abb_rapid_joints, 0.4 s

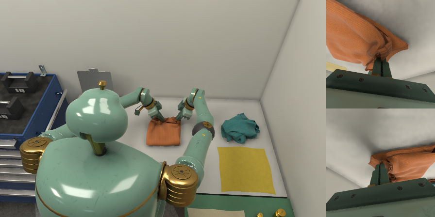R joints 77 14 -75 32 -108 87 -115, 633 -141 51, -2 43 -90, -98 -17 -6, 2. L joints 74 -4 -75 32 -113 71 -61, 615 -49 41, 8 -47 -88, 94 33 -9, 3. Torso joints 326. Base. Camera -282 -278 1131, 66 16 -74, 23 -97 -1
T_ROB_R: MoveAbsJ [77.4,13.8,-75.4,31.9,-107.9,86.7,-114.9], vmax, fine, tool0;
T_ROB_R: g_MoveTo 2.0;
T_ROB_L: MoveAbsJ [74.5,-4.4,-74.8,31.5,-113.2,70.5,-61.4], vmax, fine, tool0;
T_ROB_L: g_MoveTo 2.6;
Set_torso [326.2];
Set_base [0.0,0.0,0.0];

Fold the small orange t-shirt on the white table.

T_ROB_R: MoveAbsJ [77.2,14.5,-75.5,33.5,-108.2,86.2,-113.8], vmax, fine, tool0;
T_ROB_R: g_MoveTo 17.0;
T_ROB_L: MoveAbsJ [74.5,-4.6,-74.7,31.2,-113.2,70.5,-61.6], vmax, fine, tool0;
T_ROB_L: g_MoveTo 17.6;
